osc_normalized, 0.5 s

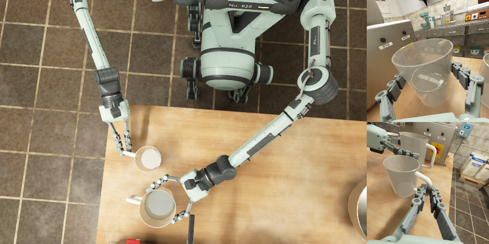R 617 -369 62, 89 24 -38, 26 -97 0, 11. L 782 -242 83, 56 -80 -23, -82 -57 1, 100. Camera 624 -176 969, -12 -1 -99, -8 100 0

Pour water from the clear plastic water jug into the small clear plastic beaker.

[0.000, 0.000, 0.000, 0.000, 0.000, 0.000, 1.00, -0.063, 0.092, 0.017, 0.000, 0.000, 0.000, -0.57]
